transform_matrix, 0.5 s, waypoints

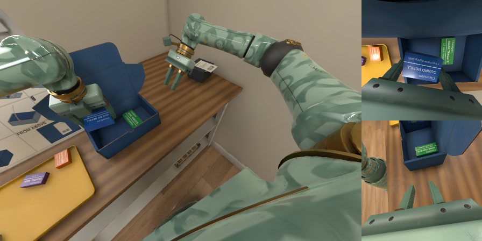R 580 -208 925, -13 59 -80, 97 23 1, 37. L 540 83 917, 10 0 -99, -5 -100 -1, 83. Base. Camera 185 -36 1242, 52 -30 -80, -49 -87 0
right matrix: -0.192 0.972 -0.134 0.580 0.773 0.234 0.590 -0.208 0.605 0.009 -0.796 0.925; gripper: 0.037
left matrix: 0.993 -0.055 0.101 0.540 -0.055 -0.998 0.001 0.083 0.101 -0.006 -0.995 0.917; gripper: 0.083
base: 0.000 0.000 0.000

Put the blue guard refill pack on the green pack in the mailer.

right matrix: -0.192 0.972 -0.135 0.580 0.772 0.234 0.591 -0.208 0.606 0.010 -0.796 0.925
left matrix: 0.970 0.221 0.104 0.586 0.219 -0.975 0.027 -0.006 0.108 -0.003 -0.994 0.914; gripper: 0.077
